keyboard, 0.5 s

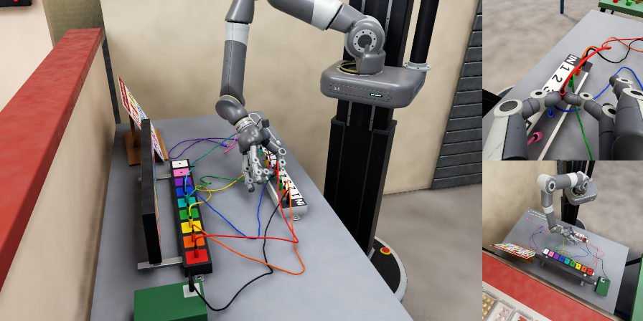R 104 659 1119, 53 62 -58, -75 2 -66, 4, tips 0 -15 159, 30 94 177, 0 12 161, -30 95 176. Base. Camera 1535, -1 48 88, 100 1 0

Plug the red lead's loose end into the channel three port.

> d3 f16 s3 q3 x4 thumb 0 -1 1 middle 0 1 2 ring 0 -1 0
